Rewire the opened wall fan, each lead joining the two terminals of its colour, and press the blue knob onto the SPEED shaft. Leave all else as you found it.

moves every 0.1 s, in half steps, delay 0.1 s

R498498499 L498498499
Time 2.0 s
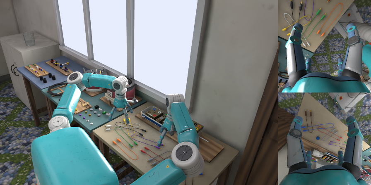C530 R542687463500600500444500583126t500427623i572500623m500572623r428500623e544646392 L478699529500600500557500418126t500573623i573500623m500427623r427500623e411658555

hold
hold
R498496499
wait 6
R498494499 L498494499
R498486499e506506502 L498484499e503500503
R497474497e510504506 L498474499e505494504
R498466499e509496505 L498466499e503484503
R497458500e505486507 L497458497e504478501
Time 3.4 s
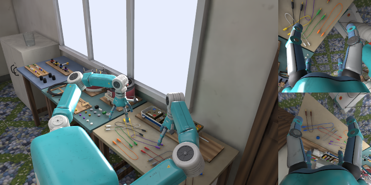C530 R542683462500600500444500583126t500427623i572500623m500572623r428500623e545646393 L478695529500600500557500418126t500573623i573500623m500427623r427500623e412656555

R496450499e502480507 L498448499501500498500e504472501
R498444499e500474506 L498444499e504466498
R498450499e500472506 L498450499e503468500
R498452499e499470504 L498452499e503466500
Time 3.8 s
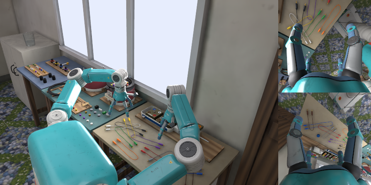C530 R542672462500600500444500583126t500427623i572500623m500572623r428500623e545641394 L478685529501600500557500418126t500573623i573500623m500427623r427500623e413650555

R498454499e500470503 L498454499e503464500
R498456499e500468503 L498456499e501464498
R498458499e500468503 L498458499e500466500
R497456500e500468503 L498456499e501464498
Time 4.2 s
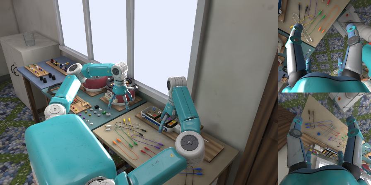C530 R542663462500600500444500583126t500427623i572500623m500572623r428500623e545634395 L478676529501600500557500418126t500573623i573500623m500427623r427500623e413642555

R498454499e500468503 L498454499e503464500
R498452499e500466503 L498452499e503462500
R498454499e500464503 L498454499e501462498
R498454499e500466503 L498454499e501462498
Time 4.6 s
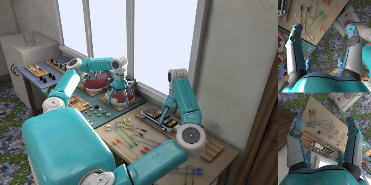C530 R542654463500600500444500583126t500427623i572500623m500572623r428500623e545626396 L478666529501600500557500418126t500573623i573500623m500427623r427500623e414634555

R498456499e500468503 L497454500e503464500
R498456499e500468503 L498456499e503464500
R497456500e500468503 L498458499e503464500
R498454499e499466504 L498454499e503464500
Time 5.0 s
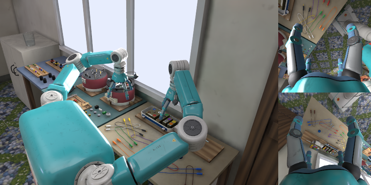C530 R542645463500600500444500583126t500427623i572500623m500572623r428500623e545619397 L478657529501600500557500418126t500573623i573500623m500427623r427500623e414626555

R498456499e500470503 L498456499e503466500
R498458499e502472504 L498458499e503468500
R498456499e500470506 L498456499e503466500
R498458499e502470504 L498458499e504468501
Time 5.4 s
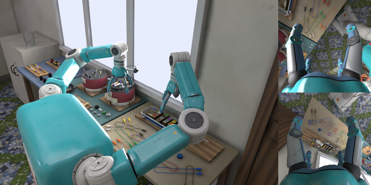C530 R542636463500600500444500583126t500427623i572500623m500572623r428500623e545612398 L478648529501600500557500418126t500573623i573500623m500427623r427500623e415618555

R498466499e503472500 L498466499e503472503
R497474500e503476500 L498476499e502480501
R498486499e501488498 L498486499e502492501
hold
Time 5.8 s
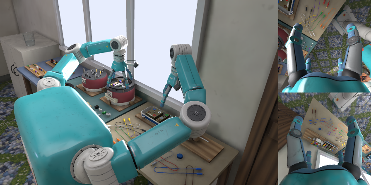C530 R542630463500600500444500583126t500427623i572500623m500572623r428500623e545608398 L478642529501600500557500418126t500573623i573500623m500427623r427500623e415614555

R498496499
hold
hold
Rt500501500i499500500m500499500r501500500
Rt500509500i491500500m500491500r509500500
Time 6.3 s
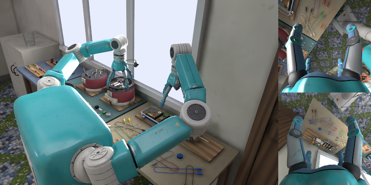C530 R542630463500600500444500583126t500428623i572500623m500572623r428500623e545608398 L478642529501600500557500418126t500573623i573500623m500427623r427500623e415614555

R498494499t500512500i488500500m500488500r512500500e500490494
Rt500511500i489500500m500489500r511500500
Rt500508499i490500499m500490499r510500499
Rt500506500i489500500m500489500r511500500
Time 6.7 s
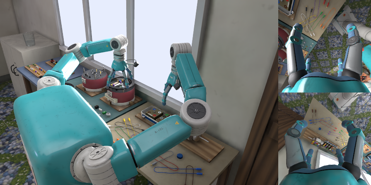C530 R542629463500600500444500583104t500441623i559500624m500559624r441500624e545606397 L478642529501600500557500418126t500573623i573500623m500427623r427500623e415614555

Rt500505500i489500500m500489500r511500500
Rt500506500i488500500m500488500r512500500
Rt500507500i489500500m500489500r511500500
Rt500508500i489500500m500489500r511500500
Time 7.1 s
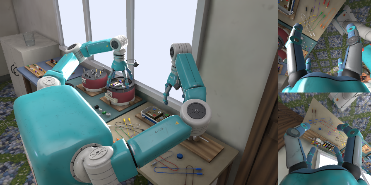C530 R542629463500600500444500583084t500448623i546500623m500546623r454500623e545606397 L478642529501600500557500418126t500573623i573500623m500427623r427500623e415614555

R497494497t500508500i488500500m500488500r512500500
Rt500508500i488500500m500488500r512500500
Rt500509500i488500500m500488500r512500500
Rt500512500i487500500m500487500r513500500
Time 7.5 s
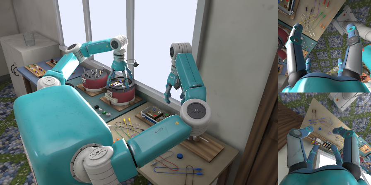C530 R542629463500600500444500583061t500458623i532500624m500532624r468500624e545606397 L478642529501600500557500418126t500573623i573500623m500427623r427500623e415614555

Rt500512500i492500500m500492500r508500500
Rt500512500i494500500m500494500r506500500
Rt500513500i496500500m500496500r504500500
Rt500508497i486500495m500486495r514500495
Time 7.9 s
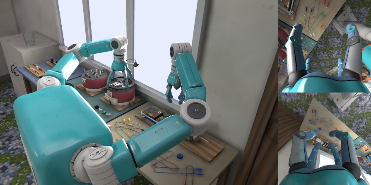C530 R542629463500600500444500583037t500473623i524500624m500524624r476500624e545606397 L478642529501600500557500418126t500573623i573500623m500427623r427500623e415614555

Rt500503500i498500500m500498500r502500500 B500500502
Rt500507498i490500496m500490496r510500496 B498500509
Rt500517493i480500489m500480489r520500489 B496500519
Rt500502499i498500499m500498499r502500499 B495500529
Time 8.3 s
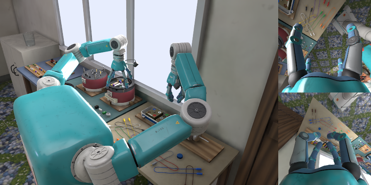C530 R541629464500600500442500582015t500483621i512500619m500512619r488500619e545606399 L475642529500600500558500419126t500573623i573500623m500427623r427500623e411614554

R493494499t500495503i510500504m500510504r490500504 L493496499 B493501538
B491502546
R497498500 B490504555
Rt500499500 B489505563
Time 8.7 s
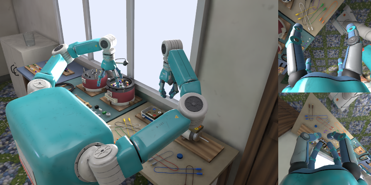C530 R532629474500600500433500575028t500479623i520500623m500520623r480500623e545606410 L459642530501600500567500426126t500573623i573500623m500427623r427500623e394614548

L498498499 B487506572
R499498502 B486508581
L497496500 B485510589
B485512595
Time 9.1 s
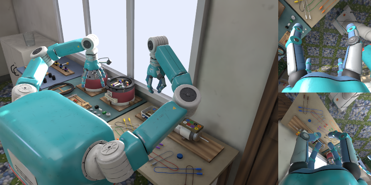C530 R517629486500600500421500562029t500479623i521500623m500522623r478500623e541606425 L436642528501600500579500439126t500573623i573500623m500427623r427500623e368614534

B485513602
L498498499 B485516606
R499498502500498500500 B485518608
L498498499500498500500 B485520609
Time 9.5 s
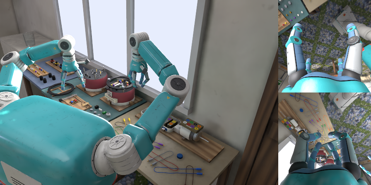C530 R497629498500600500409500542029t500479623i522500623m500522623r478500623e533606444 L407642521501600500591500459126t500573623i573500623m500427623r427500623e340614511

R498496499 B487523607
B489525604
B491527601
B491528597
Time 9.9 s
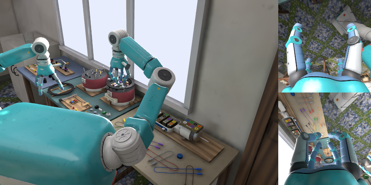C530 R473629506500600500402500520029t500479623i522500623m500522623r478500623e521606462 L381642508500600500598500481126t500573623i573500623m500427623r427500623e318614484

B492531587
L503498500 B493533577
B494535571
R499500502 B496537556
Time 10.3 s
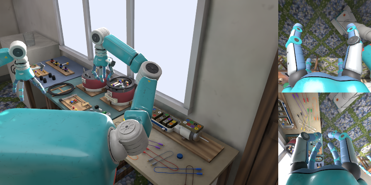C530 R454629510500600500400500502029t500479623i522500623m500522623r478500623e509606475 L363642496500600501600500499126t500573623i573500623m500427623r427500623e305614460

R502500501500502500500 L502498501 B497538545
R503498500 L503496500500502500500 B498540529
B499542512
R505496497 L504496498 B502542506
